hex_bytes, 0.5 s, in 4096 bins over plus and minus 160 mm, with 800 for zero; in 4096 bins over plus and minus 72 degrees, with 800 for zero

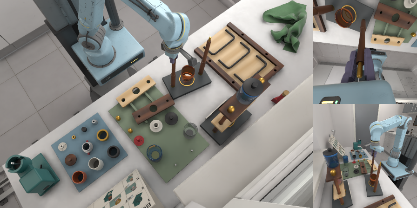R 25 781 479, 0 100 0, -52 0 -85, 16. Base. Camera 1055, -5 93 35, 100 5 0

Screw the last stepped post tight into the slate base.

7E98068018008069C7FFF800800800
